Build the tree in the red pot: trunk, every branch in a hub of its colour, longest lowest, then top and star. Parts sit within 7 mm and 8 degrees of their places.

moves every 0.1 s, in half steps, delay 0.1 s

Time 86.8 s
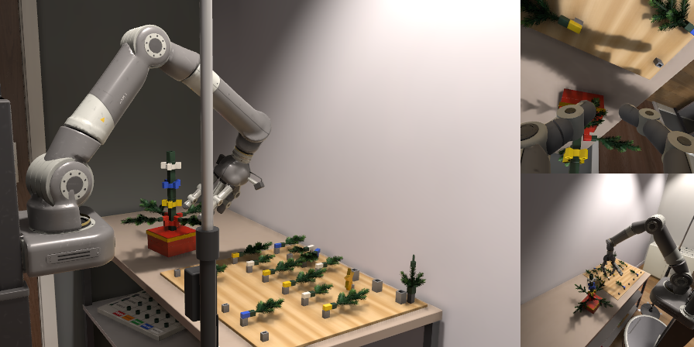C512 R470621687459590515452492413026t500474676i530625657m500524678r470624657e428503632

R573518425499470498500
R573518425499470498500
R573518425499470498500
R570518424499470498500
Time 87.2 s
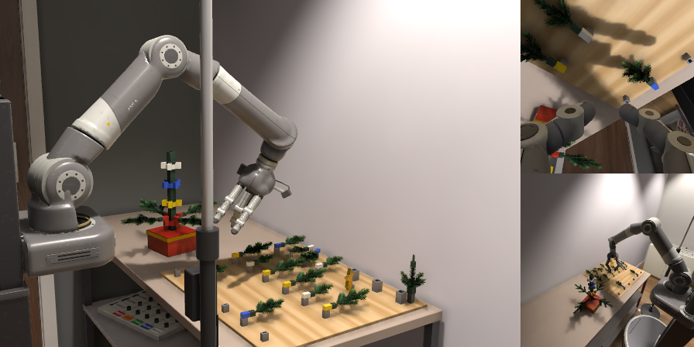C512 R487625669458591505474493404026t500474676i530625657m500524678r470624657e439509630

R570518424499470498500
R573518425499470498500
R573518425499470498500e545536478
R570518424499470498500
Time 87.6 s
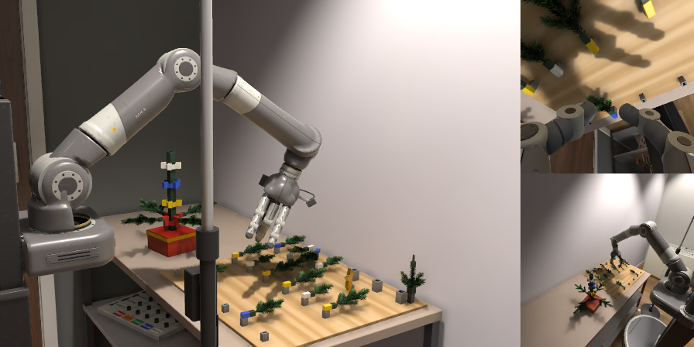C512 R503629652459591494497492400026t500474676i530625657m500524678r470624657e449517627

R570518424499470498500
R571518426499470498500
R572518423501470497500
R572518423501472497500
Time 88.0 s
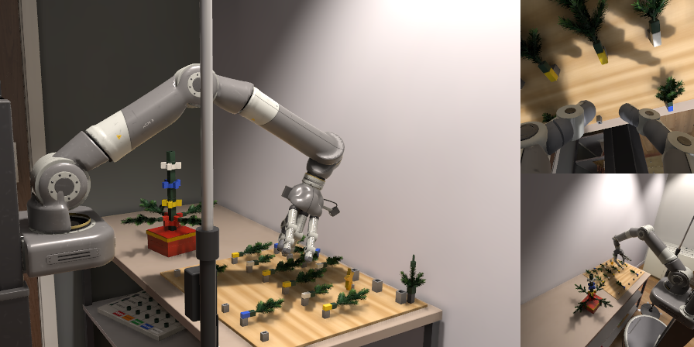C512 R519633635462591485521492402026t500474676i530625657m500524678r470624657e459526622

R570518424501472497500
R568522428499470498500
R564526430499472498500
R562532434501474497500
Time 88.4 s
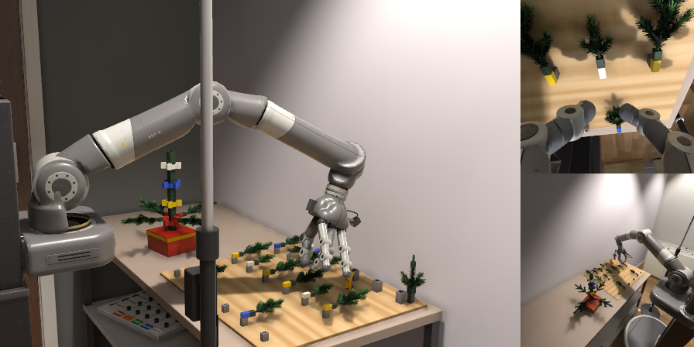C512 R535638618467591477542492410026t500474676i530625657m500524678r470624657e467536617

R556540440501476497500
R549548450501480497500
R531548471501488497500
R511540491
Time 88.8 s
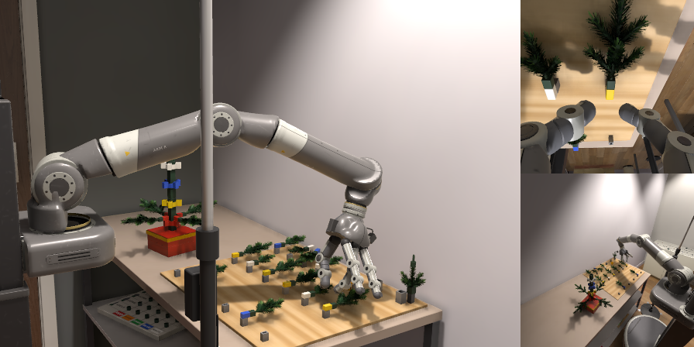C512 R547647605471592472556493418026t500474676i530625657m500524678r470624657e474548612

R502522499499498498500
hold
hold
R498500501
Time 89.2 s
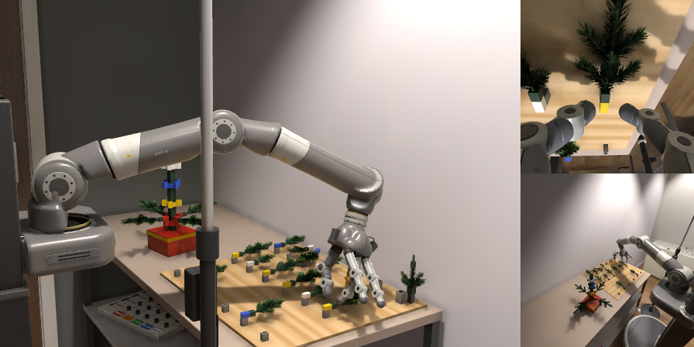C512 R547651604472592472558492419026t500474676i530625657m500524678r470624657e475552611

R498502501
R499514503
R501526502500502500500t500504500m500496500
R500530500m500495500
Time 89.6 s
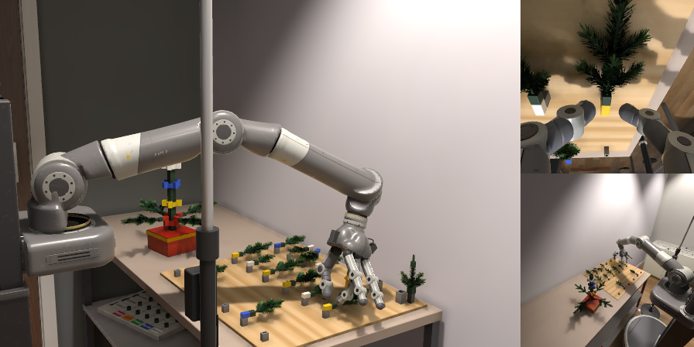C512 R547653605472592472557492418026t500474676i530625657m500524678r470624657e475553611

R499526498t500504500m500495500
R499514498t500504500m500495500
Rt500504500m500495500
Rt500504500m500495500
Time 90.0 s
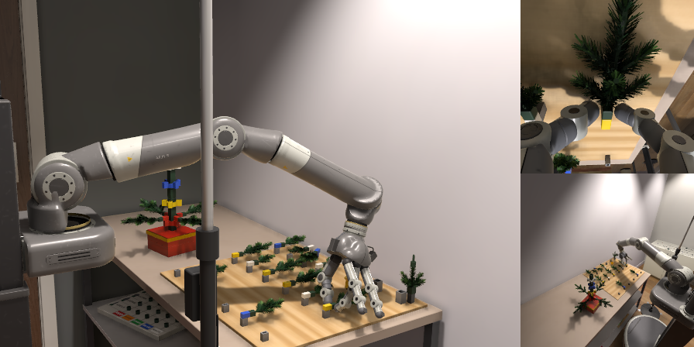C512 R547658604472592472557492418015t500479676i530625657m500518678r470624657e476556611

Rt500504500m500495500
Rt500504500m500495500
R500496500t500502499m500495498
R501484502t500510496i500496503m500483492r500495504
R501468502t500517492i500493506m500473485r500493506
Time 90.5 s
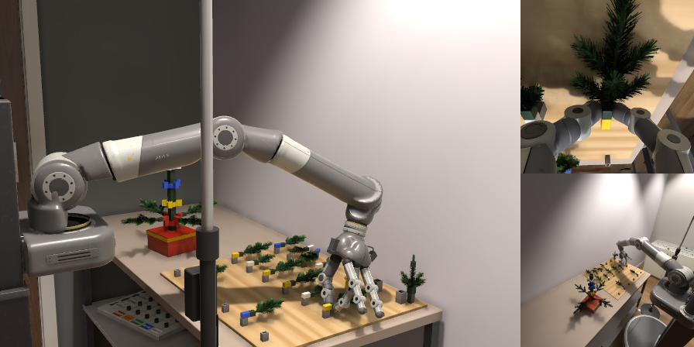C512 R547658604472592472557492418009t500482676i530625657m500514679r470624657e476556611

R501448502t500520491i500493506m500470484r500492506
R500438500i500492506r500492506
R500444500i500492506r500492506
R500458500i500492506r500492505
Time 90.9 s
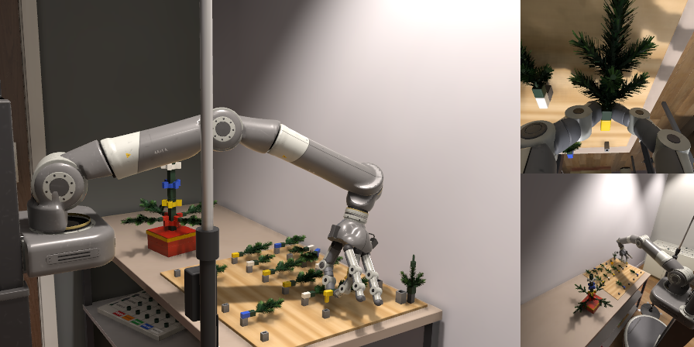C512 R547647605472592472557492418005t500484675i530617663m500512677r470616664e475550612

R500476500i500492505r500492505
Ri500492505r500492505
Ri500492505r500492505
Ri500492504r500492505
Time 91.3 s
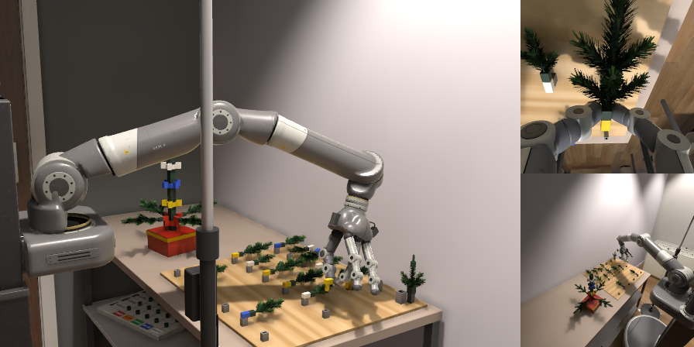C512 R547641605472592472557492418005t500484675i530607670m500512677r470606670e474547611

R498500501r500492504
R493498507500492500500
R485496514500484500500i500495502e485468507
R475490523500476500500r500497501e477452512
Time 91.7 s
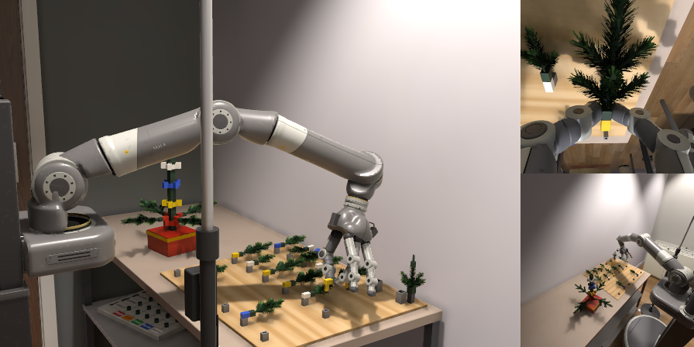C512 R547642605473592471559492419005t500484675i530599674m500512677r470597675e473546612

R465488530500470500500e466438517
R461488535500466500500
R462488537502464499500
R462488534502464499500
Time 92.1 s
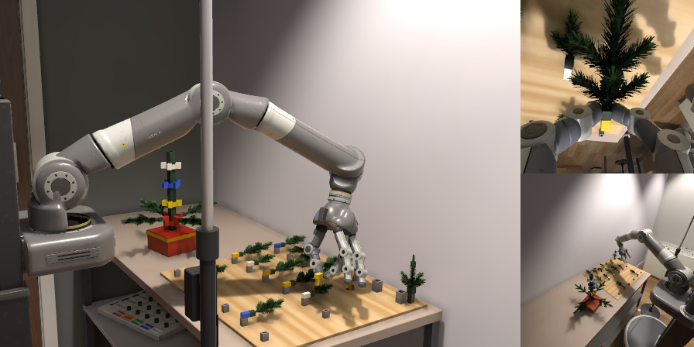C512 R540639611480592466575492435005t500484675i530595676m500512677r470594676e467534616

R461488535500464500500
R461488535500464500500
R461488535500464500500
R461486532500464500500
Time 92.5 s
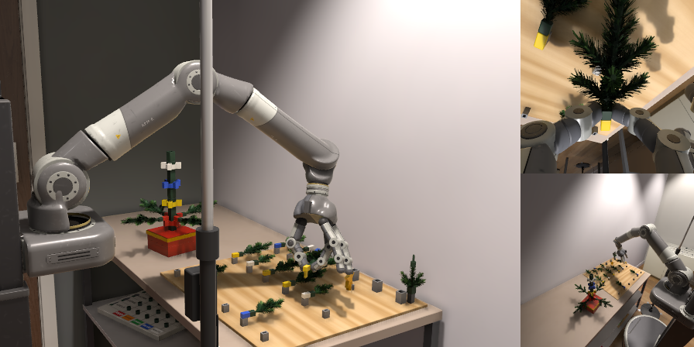C512 R531637619491592462591492458005t500484675i530595676m500512677r470594676e458522619

R462488534501464502500
R462488534501466502500
R461488532500466500500
R460488533500464500500
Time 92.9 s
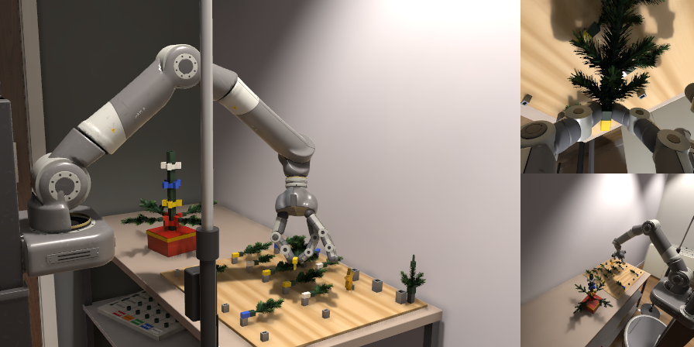C512 R523634627501592462599493485005t500484675i530595676m500512677r470594676e449513620

R460488533501464502500
R462488534501466502500
R462488534501464502500
R461488532500464500500
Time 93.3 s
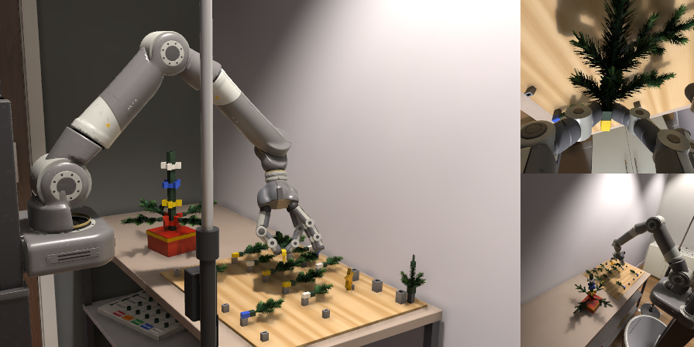C512 R514632634512593464599493513005t500484675i530595676m500512677r470594676e440505621

R461488532500466500500
R461488532501466502500
R461490532501464502500
R462488534501464502500
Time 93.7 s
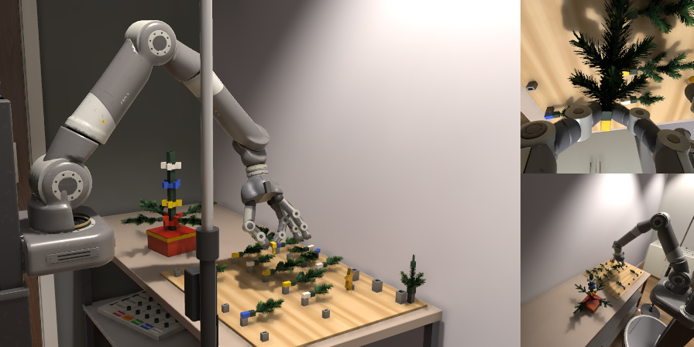C512 R506629642521593469591493540005t500484675i530595676m500512677r470594676e432499619

R462488534501464502500
R461488532501464502500
R462488529500464500500
R463488531500464500500
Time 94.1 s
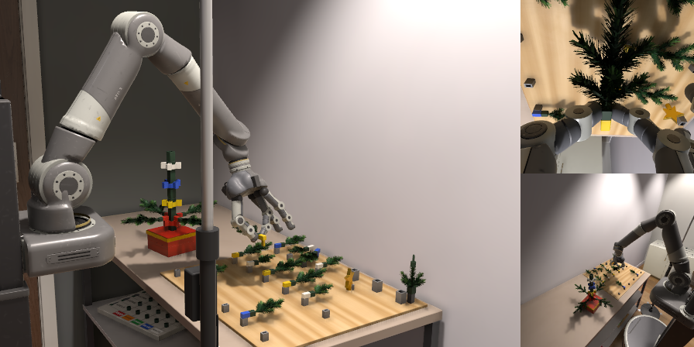C512 R497627649528593477576493565005t500484675i530595676m500512677r470594676e425494617

R463490531501466502500
R463490531501466502500
R464488533501464502500
R462488534501464502500
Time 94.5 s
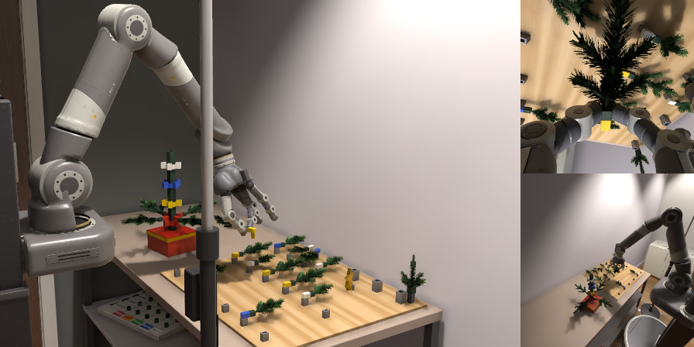C512 R489624656534593486555493583005t500484675i530595676m500512677r470594676e418491614

R463488531501464502500
R463488531501464502500
R463488531500466500500
R463488531500464500500
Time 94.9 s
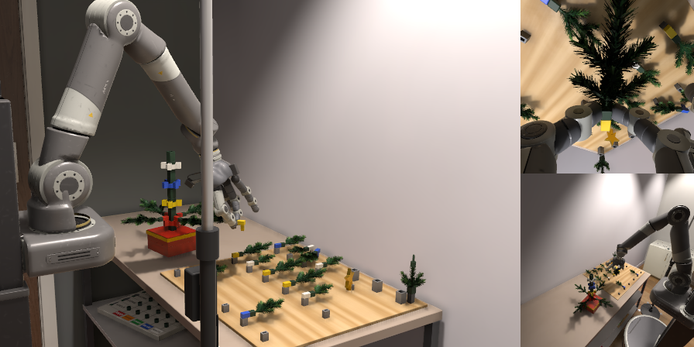C512 R481621664536593496529493595005t500484675i530595676m500512677r470594676e413488611

R464490533501464502500
R465490530501466502500
R463488531501464502500
R464488533501464502500
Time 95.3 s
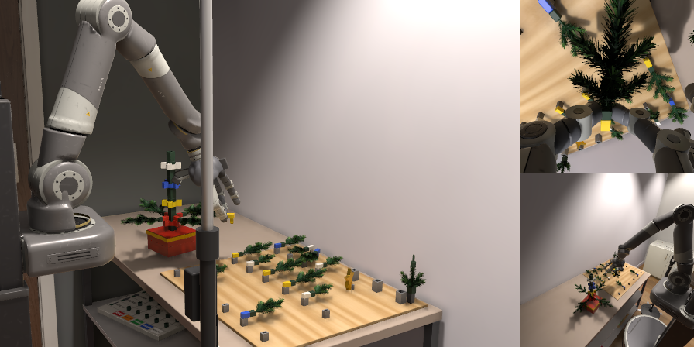C512 R472619671535593506502493600005t500484675i530595676m500512677r470594676e408486608

R464488533498464501500
R464490533498464501500
R464490533501464502500
R463488531501464502500
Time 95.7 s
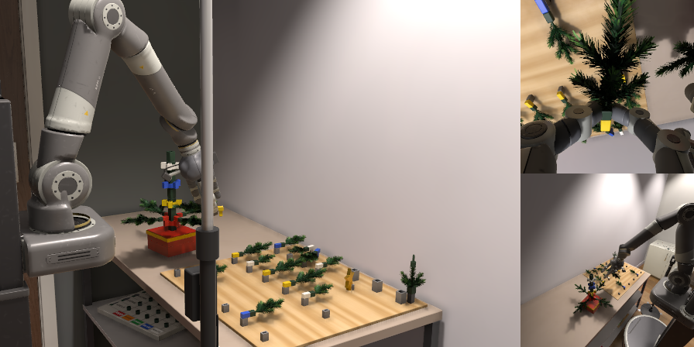C512 R464616679532594515474494596005t500484675i530595676m500512677r470594676e405485606

R466488532501464502500t500519491m500472486
R464490533501464502500
R464488533500464500500
R466488532500464500500
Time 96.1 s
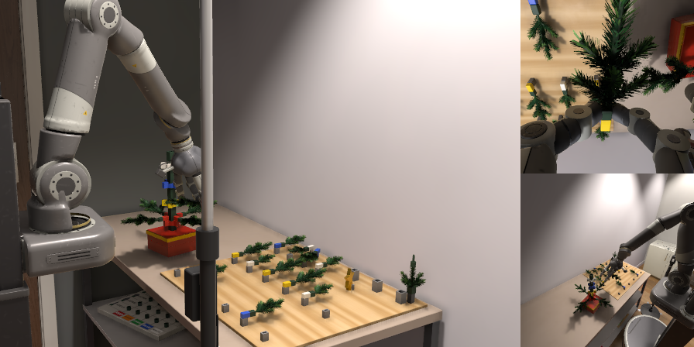C512 R455614686526594523448493585005t500484675i530595676m500513677r470594676e403484604

R467488533501464502500
R467490533499464503500
R464490533498464501500
R464488533500464500500
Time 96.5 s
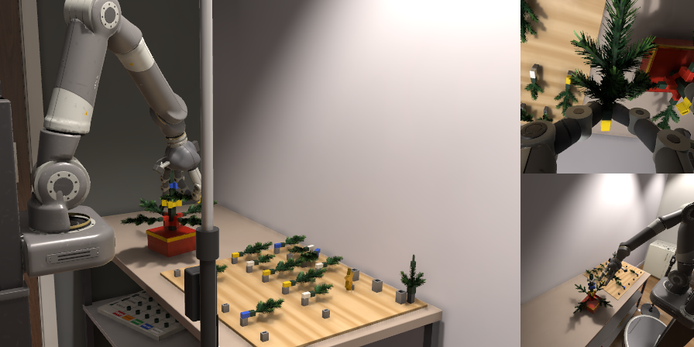C512 R447611694518594529426493567005t500484675i530595676m500513677r470594676e404484603

R464488533500464500500
R464490533501464502500e525506498
R467490533501464502500
R468492532500466500500
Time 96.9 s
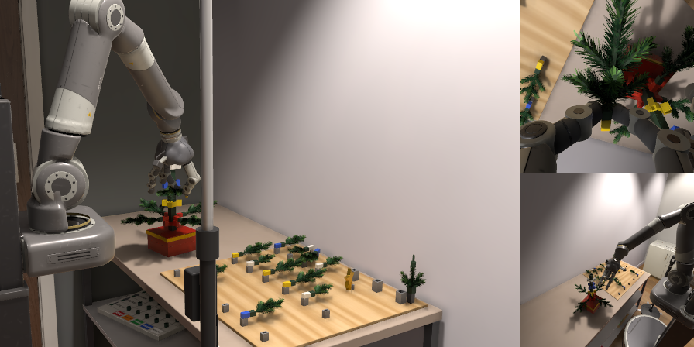C512 R439609702509594533410494544005t500484675i530595676m500513677r470594676e407485603

R466494536500466500500
R467500538498468501500
R473508539500470500500
R475522542501474502500
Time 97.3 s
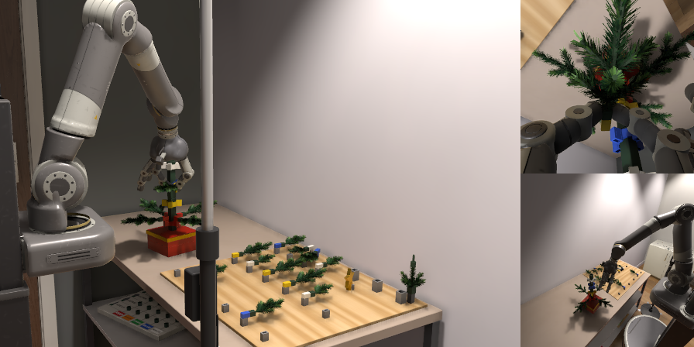C512 R431608709501594533402494519005t500484675i530595676m500513677r470594676e414487606

R480532544501480502500
R489534535500488500500
R496530524
R498518511
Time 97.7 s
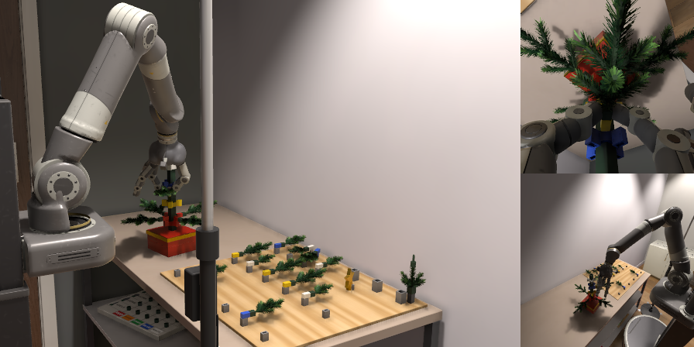C512 R427614718495594533400494503005t500484675i530595676m500513677r470594676e423493614

hold
hold
hold
R502506499500498500500
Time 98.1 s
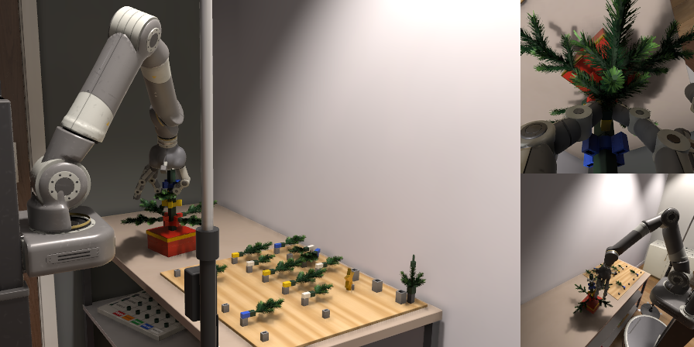C512 R427616720495594533400494503005t500484675i530595676m500513677r470594676e425494616

R503512501498498501500
R503516501
R500518500497500499500
R500520500494500499500
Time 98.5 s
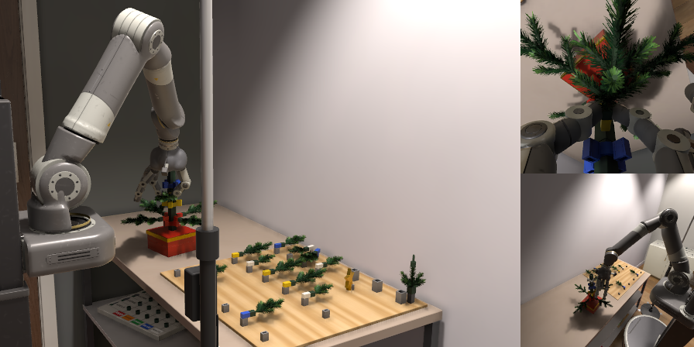C512 R427619720494594532400493502005t500484675i530595676m500513677r470594676e426495617

R501518502494500499500
R500512500
hold
hold
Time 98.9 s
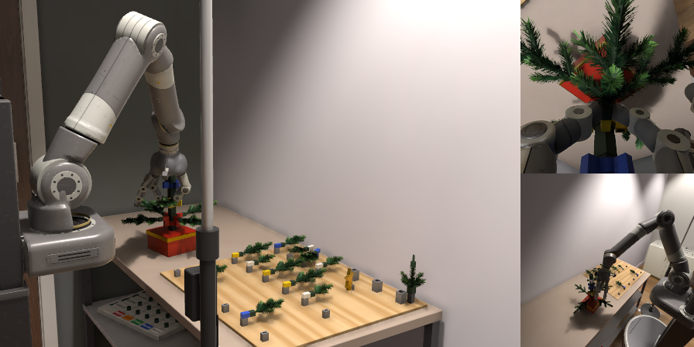C512 R427622720495595529400494503005t500484675i530595676m500513677r470594676e427497621

hold
R500498500t500515494m500478490
Rt500505498m500492497
R501498502t500499500m500501500
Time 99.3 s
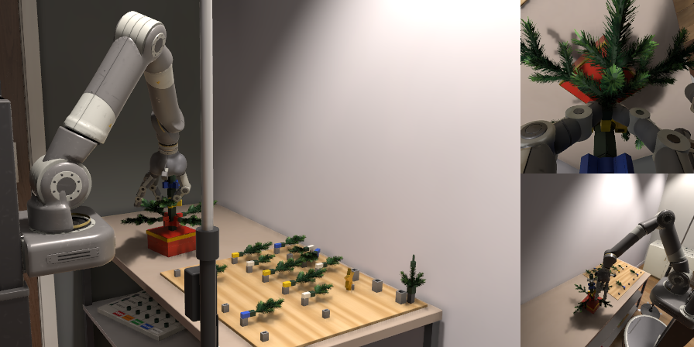C512 R427622720495595529400494503005t500484675i530595676m500513677r470594676e427497621

Rt500498500m500502500
Rt500497500m500503500
Rt500496500m500503500
Rt500492500i500514493m500508500r500514493
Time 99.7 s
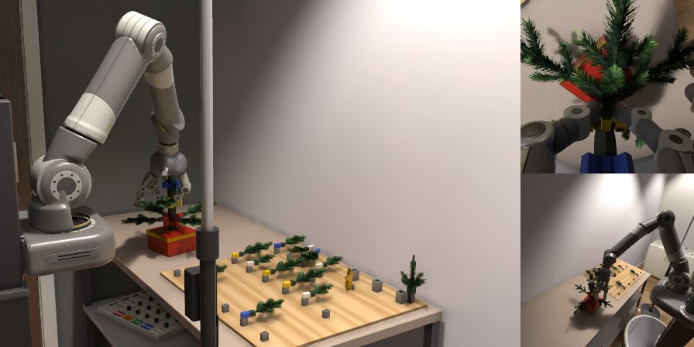C512 R427622720495595529400494503011t500482675i530595676m500516678r470594676e427497621

Rt500494500i500520489m500507500r500520489
Ri500522486m500505500r500522486
Rt500498501i500515489r500516489
Ri500511491r500512491
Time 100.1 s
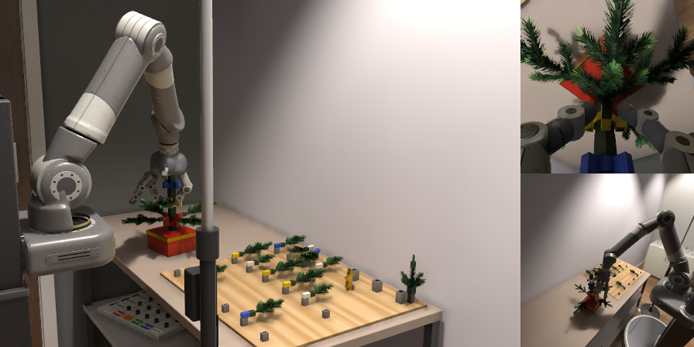C512 R427622720495595529400494503024t500475675i530613666m500523678r470612667e427497621

R501496497r500507494
R500482488i500504497
R500462478i500502498r500502498
R512444459501506502500
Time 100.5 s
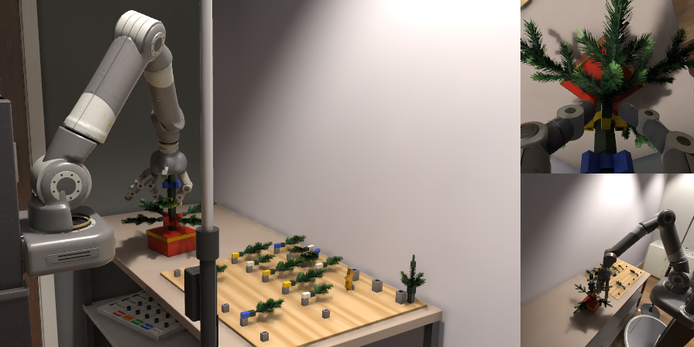C512 R427620719495595529400494502026t500474676i530624658m500523678r470623658e426496619

R524434442501512502500
R539442427501520502500
R548460424503524501500
R547476436503524501500
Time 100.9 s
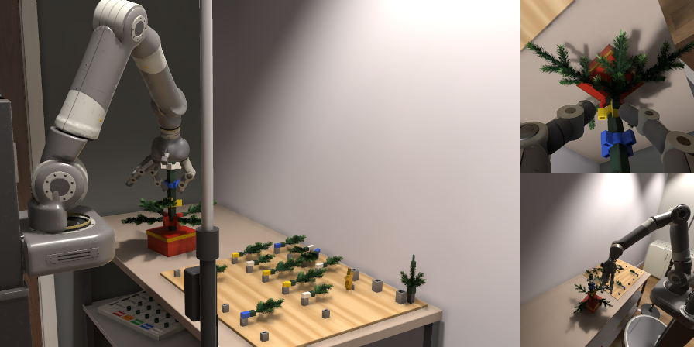C512 R432607707497595531401494512026t500474676i530624657m500523678r470625657e416488605

R540488451501524502500
R532498465500526500500
R529502474502532499500
R525504479500536500500
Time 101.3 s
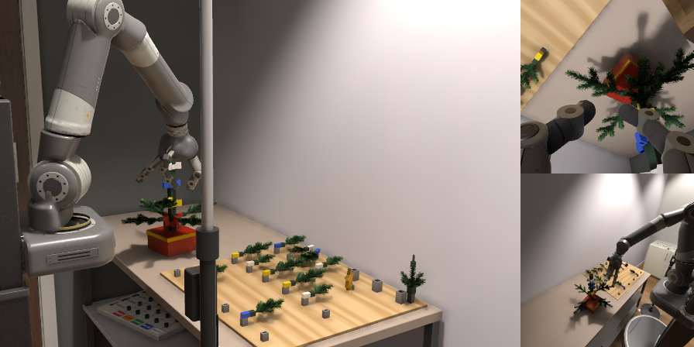C512 R442604696504594533405493530026t500474676i530624657m500523678r470625657e406484598

R524506485500536500500
R522508490502536499500
R519510493501536497500
R517510494499536498500
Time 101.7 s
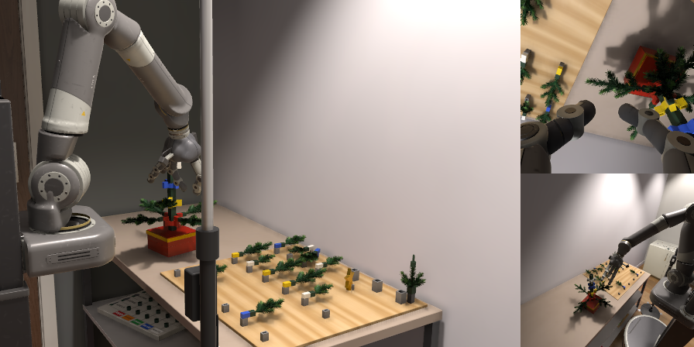C512 R447605692513594532417492556026t500474676i530624657m500523678r470625657e402483598

R517510496500538500500
R517510496502538499500
R517510496501536497500
R515510497501536497500
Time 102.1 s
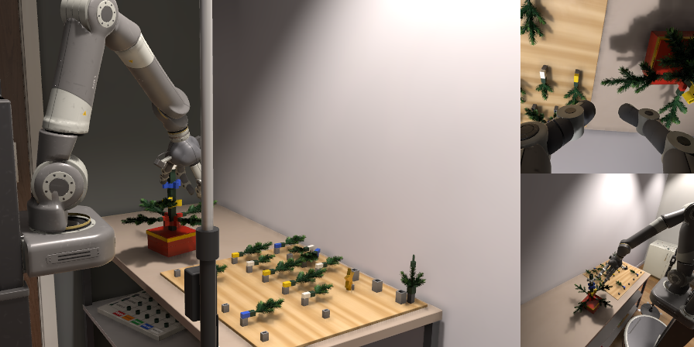C512 R451608691522594527437492577026t500474676i530624657m500523678r470625657e403484601

R516510499502538499500
R514510500500538500500
R514512500500536500500
R514512500499536498500
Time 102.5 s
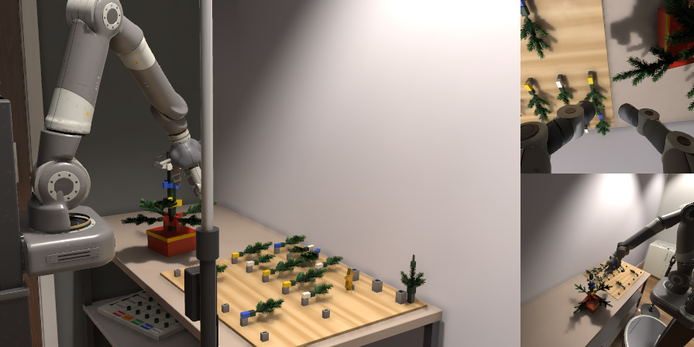C512 R455610691529594520461492592026t500474676i530624657m500523678r470625657e405485605

R514512500499538498500
R513512501502538499500
R514512503502536499500
R516510502499536498500
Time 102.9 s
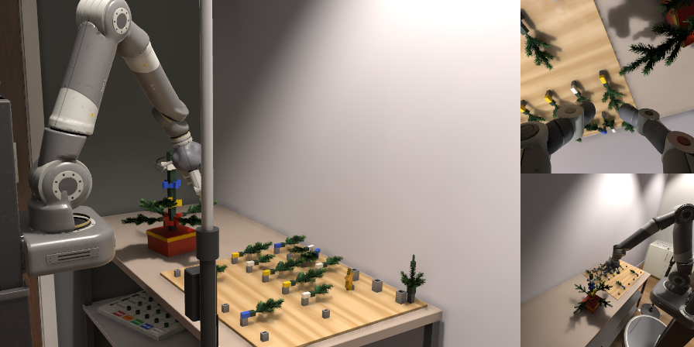C512 R458613691534593511489492599026t500474676i530624657m500523678r470625657e409487610

R516512502499536498500
R514512503501536497500
R512512504500536500500
R514512503500536500500
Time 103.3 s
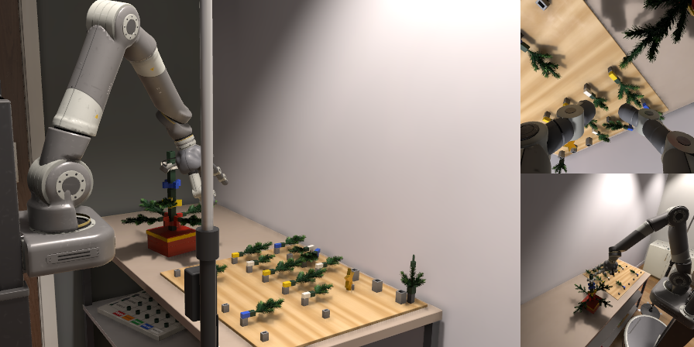C512 R462616691537593501518492598026t500474676i530624657m500523678r470625657e412490617

R514514503499536498500
R514512503499536498500
R515512505499536498500
R515512505500536500500
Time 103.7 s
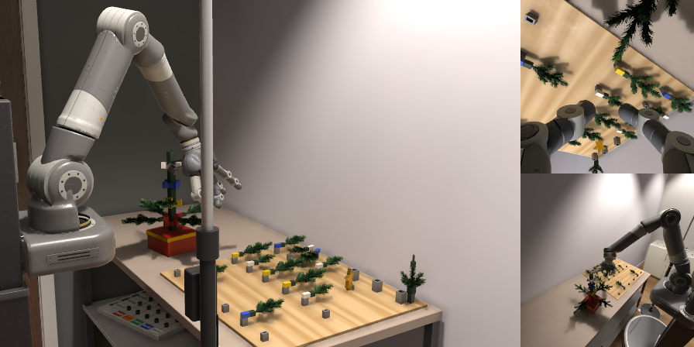C512 R465619692535593490545492589026t500474676i530624657m500523678r470625657e416494624

R513512506500536500500
R515512505499536498500
R515514505499536498500
R514514503500536500500
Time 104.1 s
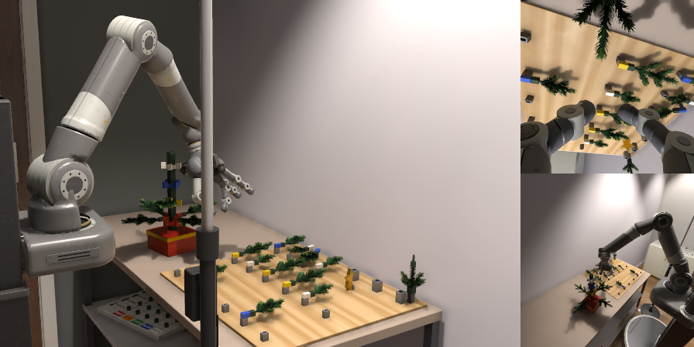C512 R468621692531593480568493572026t500474676i530624657m500523678r470625657e420499631

R514512503500536500500e523524521
R515512505499536498500
R515514505499536498500
R513514506500536500500
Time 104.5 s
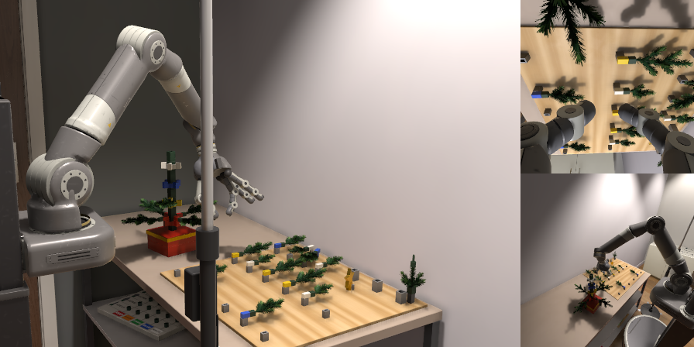C512 R471624693525592471586492550026t500474676i530624657m500523678r470625657e425505637

R515512505500536500500
R515514505500536500500
R513514506500536500500
R515512505499536498500
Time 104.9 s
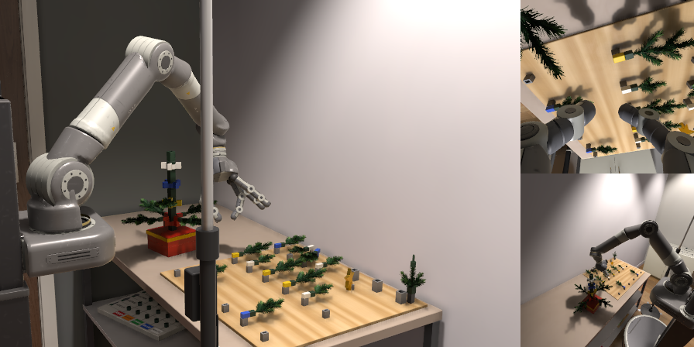C512 R474627694516592465597493523026t500474676i530624657m500523678r470625657e429511642

R517512504499536498500
R515514505500536500500
R514514503500536500500
R514514503500536500500
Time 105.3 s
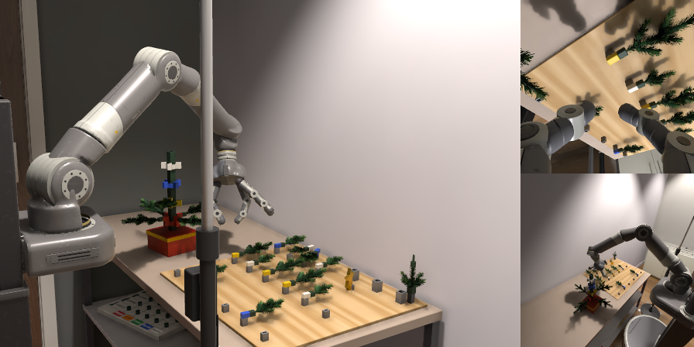C512 R477630695505592461600492495026t500474676i530624657m500523678r470625657e433517647

R514514503500536500500
R515514505500536500500
R515512505500536500500
R514512503500536500500
